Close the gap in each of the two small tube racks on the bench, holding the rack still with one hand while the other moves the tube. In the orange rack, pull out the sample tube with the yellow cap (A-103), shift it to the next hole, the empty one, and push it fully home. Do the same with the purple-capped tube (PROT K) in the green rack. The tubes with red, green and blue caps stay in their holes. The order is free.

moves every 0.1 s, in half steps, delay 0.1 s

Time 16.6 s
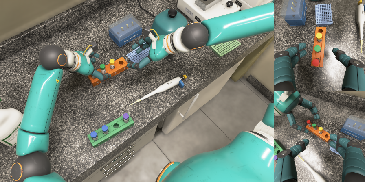C563 R501662365431569522533503594055t500463645i512535646m488536647e612604354 L468677363543580541560509420071t500545645i512457647m488457647e432660272

R600474479491502518500 L510468471508500491500
R602482485491490520500 L512476464507500489500
R600486492492482522500 L512482461507500489500
R598494502495476522500e605614423 L511486460505500491500
R590500511495472522500e575608427 L509490458505502493500
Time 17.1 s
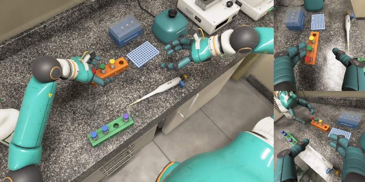C563 R528656361418556514526515595055t500463645i512535646m488536647e647629342 L471670354550573547561509421071t500545645i512457647m488457647e427663265

R569512520497470521500e541600450 L509492458503502495500
R537530529498468520500 L509498458503500495500
R497538521500466518500 L507496458
R455536499500466516500 L505498456500500497500
R428526476503466513500 L505496456
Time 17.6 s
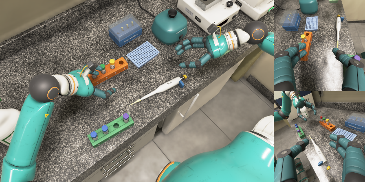C563 R538662365409539487495519598055t500463645i512535646m488536647e655653333 L473668343552569549561510421071t500545645i512457647m488457647e422667255

R420518460505466509500 L504498455
R423510452505468503500 L504500458
R432506450507474499500e444464557 L503500463498502501500e495510478
R442504449509478495500e447472549 L503500466e496506483
R444502445512480490500e439498548 L502500465497500503500
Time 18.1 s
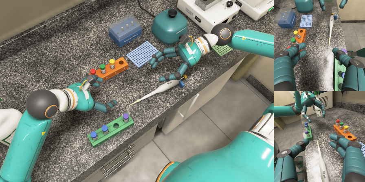C563 R518666353415537463466514593055t500463645i512535646m488536647e640650350 L475668331553570549561509421071t500545645i512457647m488457647e419669248

R443500441514484483500e430512550 L501502463497500503500
R443496438518490477500e416512552 L501502463495502504500
R447494440519496473500e409502550 L499502459495502507500
R454492445521502472500e405484545 L498502457494500508500
R461492450521506472500 L497504456494500508500
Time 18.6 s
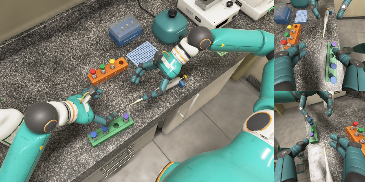C563 R503666336428558461458508590055t500463645i512535646m488536647e620651364 L475668321549574546560509421071t500545645i512457647m488457647e417669241

R467494454520508471500 L495506457492500509500
R469494456520512471500 L494508458491500510500
R471496459519514473500 L494508461492500509500
R474496462516512479500 L492512465495502507500
R480500467512508483500 L492514475497502503500
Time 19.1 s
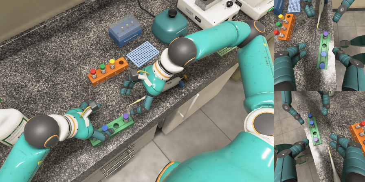C563 R494665324444581480468502595055t500463645i512535646m488536647e590642372 L473670309543581541560509420071t500545645i512457647m488457647e414665235

R484506472507506489500 L496514485
R488508479 L498510494
hold
R500500497
hold
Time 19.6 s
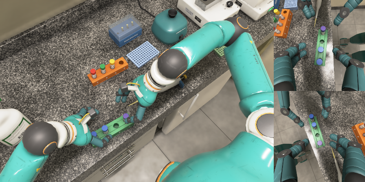C563 R491666319449585485471500596055t500463645i512535646m488536647e576639372 L472673306542581540559508420071t500545645i512457647m488457647e414666230

hold
hold
R504518502500502500500t500505500i500495500m500495500 L502526499t500499500i500501500m500501500
R508536504 L503552497500502500500t500494500i500504500m500504500
R507544502500502500500t500505500m500495500 L503562497t500497500i500503500m500503500
R503542500500502500500t500505500i500495500m500495500 L502560499501502502500t500495500i500504500m500504500
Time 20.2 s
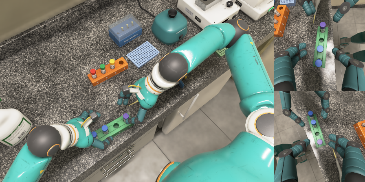C563 R492671319449585485472500596048t500467645i512532646m488532647e577641372 L472680306543581539558508419067t500542646i512458647m488458647e414669228

R500544500t500505500i500495500m500495500 L499562498t500489499i500509499m500509499
R500540500t500502500i500499500m500499500 L499558498t500496500i500503500m500503500
R500524500t500504499i500497499m500496499 L500534500t500502500i500499500m500499500
R500508500t500502500i500498500m500498500 L500510500
Rt500505499i500496500m500495499
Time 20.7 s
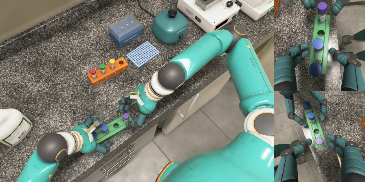C563 R493681319449585486473500596038t500472645i512527646m488527646e579648372 L472693306543581539558509419058t500538645i512462647m488462647e417677223

Rt500510498i500492499m500492499 L500500500
Rt500501500i500499500m500499500 Lt500496500i500504500m500504500
Rt500500501i500498501m500499501 Lt500495500i500505500m500505500
Rt500501502i500497501m500497501 Lt500495500
Rt500503501 Lt500495500i500505500m500505500
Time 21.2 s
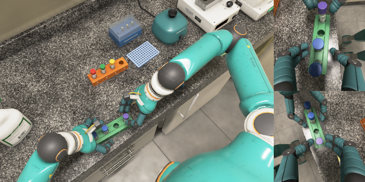C563 R493681319449585486473500596030t500476645i512523646m488523646e579648372 L472693306543581539558509419056t500537645i512464647m488464647e417677223

Rt500504500i500495500m500495500 Lt500495500i500505500m500505500
Rt500505500i500495500m500495500 Lt500495500i500505500m500505500
Rt500505500i500495500m500495500 Lt500495500i500505500m500505500
Rt500505500i500495500m500495500 Lt500495500i500505500m500505500
Rt500505500i500495500m500495500 Lt500499500i500505500m500505500
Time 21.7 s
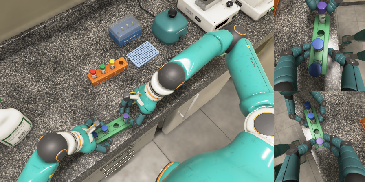C563 R493681319449585486473500596016t500483646i512516647m488516647e579648372 L472693306543581539558509419043t500530646i512470647m488470647e417677223

Rt500501500i500495500m500499500 Lt500498499i500502499m500502499
Rt500501499i500499499m500498499 Lt500491498i500506499m500506499
Rt500507497i500496498m500494498 Lt500485496i500509498m500509498
Rt500513495i500493497m500490497 Lt500483495i500511497m500511497
Rm500491497 Li500512497m500512497
Lm500513497
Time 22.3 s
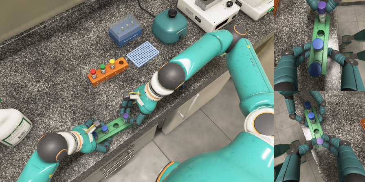C563 R493681319449585486473500596011t500485645i512513646m488514647e579648372 L472693306543581539558509419039t500528645i512472647m488472647e417677223

Rt500510496i500492497m500490496
hold
hold
R500496500t500511495m500489496 L500508500
R500492500 L500516500
R500482500i500492497 L500518500
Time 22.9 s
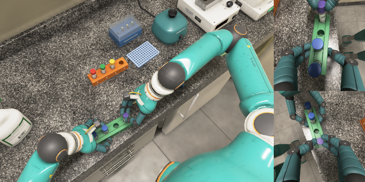C563 R493680319449585486473500596010t500486645i512513646m488514647e579648372 L472693306543581540558509419039t500528645i512472646m488472646e417677222

R500474500
R498470501t500512495i500491497m500488495e496474501
R498470501
R496476498
R492482496t500509496i500496498
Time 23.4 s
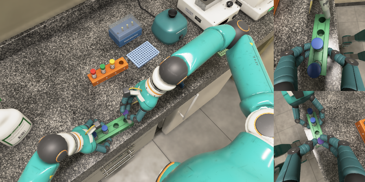C563 R493673319449585486473500596007t500487645i512509645m488514647e578643372 L472694306543581540558510419039t500528645i512472646m488472646e417677222

R482492491t500508497i500497499m500489496 L500512500
R476498486 L500508500
R473504483 L500506500
R473506483 L500504500
R478504487 L500502500
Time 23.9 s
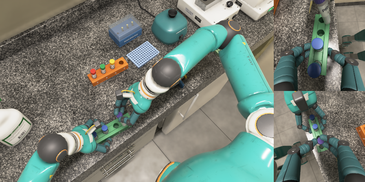C563 R487672315449585486473500596007t500487645i512509645m488514647e571642372 L472693306543581540558509419039t500528645i512472646m488472647e417677222

R485504492
hold
R499502498
hold
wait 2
R500500500504502505500
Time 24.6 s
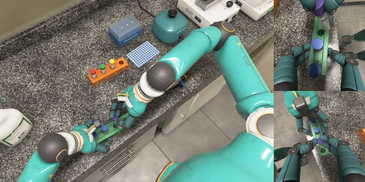C563 R484672314449585486473500596007t500487645i512509645m488514647e567643371 L472693306543581539558509419039t500528645i512472646m488472647e417677222

R499500498508502509500
R497500500510500512500
R497500500512500514500
R497502500512500514500
R497502500510500512500
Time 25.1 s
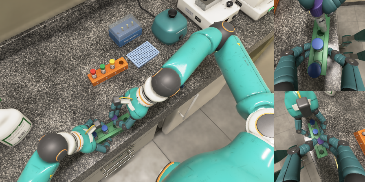C563 R484672314442581492474491596007t500487645i512509645m488514647e567643371 L472693306543581539558509419039t500528645i512472646m488472647e417677222

R499502498509500511500
R499500498506500508500
R499500498
hold
hold
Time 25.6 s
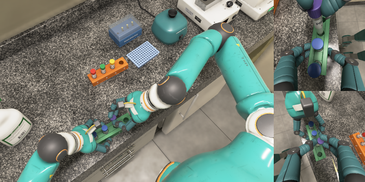C563 R483673313436576498475482595007t500487645i512509645m488514647e567644371 L472693306543581539558509419039t500528645i512472646m488472647e417677222

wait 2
R500502500
R500506500
R500510500t500508497m500488495
R500510500
R500510500
R500512500
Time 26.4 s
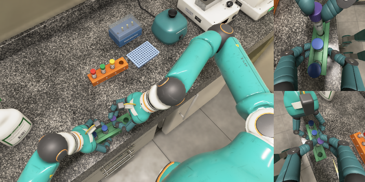C563 R483674313436576498475482595007t500487645i512509645m488514647e567645371 L472693306543581539558509419039t500528645i512472646m488472647e417677222

R503512500
R503510500
R502508499
R503508497
R503508497
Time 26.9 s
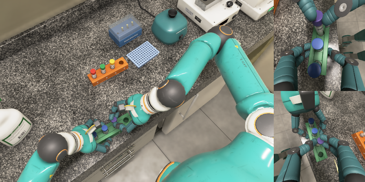C563 R484677313436576498475482595007t500487645i512509645m488514647e568647371 L472693306543581539558509419039t500528645i512472646m488472647e417677222

R503510497
R502510499
R502510499
R502510499
R500510500
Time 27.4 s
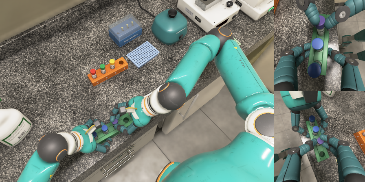C563 R484680313436577498475482595007t500487645i512509645m488514647e568649371 L472693306543581539558509419039t500528645i512472646m488472647e417677222

R500510500
R500508500
R501512502t500510496i500496498m500488495
R501514502t500511496i500494498m500486495
R500500500500500500500t500513495i500493497m500485494 L500500500
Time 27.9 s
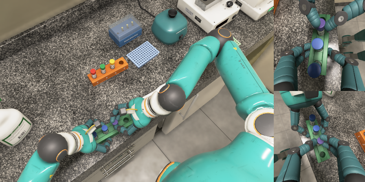C563 R484681313435576498475481595007t500487645i512509645m488514646e569650371 L472693306543581539558509419039t500528645i512472646m488472647e417677222

R500500500500500497500
Lt500486497i500513497m500513496
hold
hold
hold
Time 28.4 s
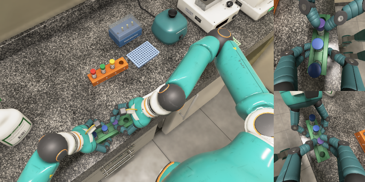C563 R484681313435576498475481595007t500487645i512509645m488514646e568650371 L472693306543581539558509419039t500528645i512472646m488472646e417677223

Rt500511495i500493497m500487495 Lt500487497i500511497m500512497
Rt500505498i500497499m500494498 Lt500494499i500505499m500505499
Rt500499500i500501500m500501500 Lt500501500i500499500m500499500
Rt500498500i500502500m500502500 Lt500502500i500498500m500498500
Rt500497500i500504500m500502500 Lt500503500i500497500m500497500
Rt500496500i500505501m500503500 Lt500504500i500496500m500496500
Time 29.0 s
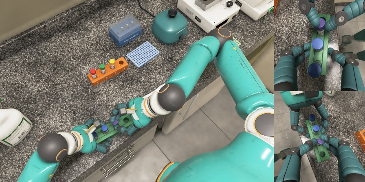C563 R484681313435576498475481595010t500485645i512510645m488516647e568650371 L472693306543581539558509419043t500530645i512470647m488470647e417677223

Rt500490500i500513501m500509499 Lt500510500i500491500m500491500
Rt500483500i500524501m500519499 Lt500517500i500484500m500484500
Rt500478500i500534500m500528498 Lt500520500i500480500m500480500
Ri500523500m500518500 Lt500515500
Ri500510500m500507500
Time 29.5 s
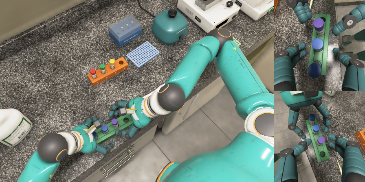C563 R484681313436577498475481595053t500466645i512536646m488537646e568650371 L472693306543581539558509419079t500548646i512453647m488453647e417677223

Ri500499500
hold
hold
Rm500499500
hold
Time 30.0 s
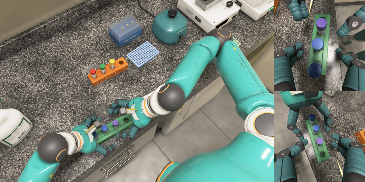C563 R484681313436576498475481595063t500460645i512540646m488540646e568650371 L472693306543581539558509419089t500554645i512447647m488447647e417677223

R500498500
R501474502 L500470500
R504440502 L500428500
R508422504 L497402497
R516420507 L494398492
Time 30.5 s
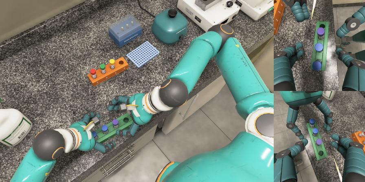C563 R485672313435576498475481595062t500460645i512539646m488539646e568646371 L472683306542581540558509419089t500554645i512447647m488447647e415673225

R531426513 L483406480
R545434520502500499500 L472418463
R558452522 L462434448
R565470524e579492504 L452454436
R551486520e552522503 L462474448
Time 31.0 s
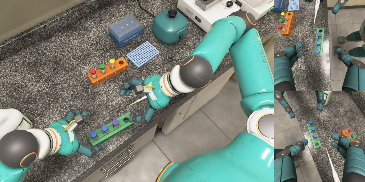C563 R497655317435576498475481595062t500460645i512539646m488539646e578633372 L465661296542581540558509419089t500554645i512447647m488447647e411659224

R522496511 L484490477
R503502503
hold
hold
hold
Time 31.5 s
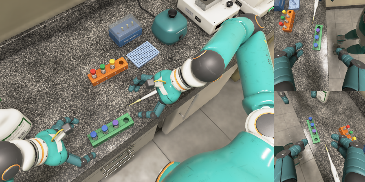C563 R501654319436577498475481595062t500460645i512539646m488539646e585636372 L462658291543581539558509419089t500554645i512447647m488447647e411657216

hold
hold
hold
hold
hold
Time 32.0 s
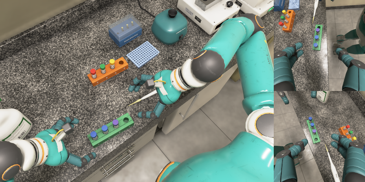C563 R501654319436577498475481595062t500460645i512539646m488539646e585636372 L462658291543581539558509419089t500554645i512447647m488447647e411657216

hold
hold
hold
hold
hold
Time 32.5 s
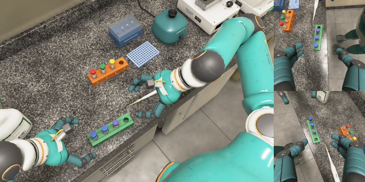C563 R501654319436577498475481595062t500460645i512539646m488539646e585636372 L462658291543581539558509419089t500554645i512447647m488447647e411657216

hold
hold
hold
hold
hold
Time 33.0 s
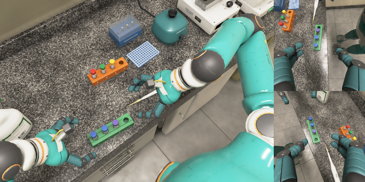C563 R501654319436577498475481595062t500460645i512539646m488539646e585636372 L462658291543581539558509419089t500554645i512447647m488447647e411657216

hold
hold
hold
hold
hold
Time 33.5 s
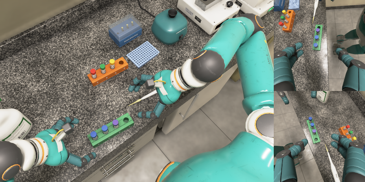C563 R501654319436577498475481595062t500460645i512539646m488539646e585636372 L462658291543581539558509419089t500554645i512447647m488447647e411657216

done
